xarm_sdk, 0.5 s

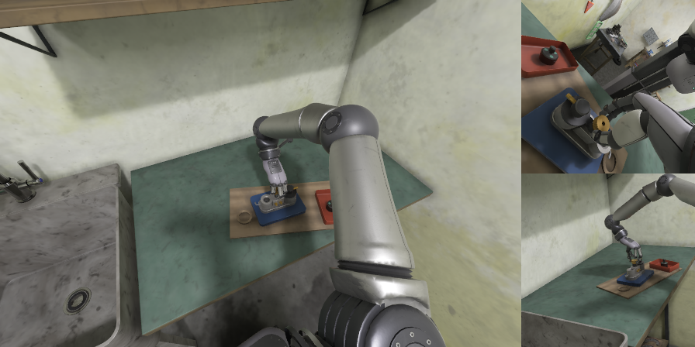R 450 -296 103, 0 0 -100, -98 20 0, 23, tips 13 20 105, 21 56 106, 6 56 106, -8 34 55. Base. Head -30 48. Camera 119 -41 646, 58 -33 -74, -50 -87 0
arm.set_servo_cartesian([450.5, -296.0, 102.6, -180.0, 0.1, -101.3])
arm.set_gripper_position(243)
arm.move_thumb(12.6, 20.3, 104.7)
arm.move_index(20.7, 55.8, 106.2)
arm.move_middle(5.5, 56.2, 106.1)
arm.move_ring(-8.1, 34.1, 55.2)
base.move(0.0, 0.0, 0.0)
head.move(-30.0, 48.1)

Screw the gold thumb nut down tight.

arm.set_servo_cartesian([450.9, -296.9, 102.1, -180.0, 0.1, -136.9])
arm.set_gripper_position(57)
arm.move_thumb(14.7, 40.1, 98.7)
arm.move_index(19.1, 45.4, 102.5)
arm.move_middle(4.8, 47.8, 101.9)
arm.move_ring(-8.1, 34.2, 50.7)
base.move(-0.1, -0.1, 0.0)
head.move(-29.9, 48.1)
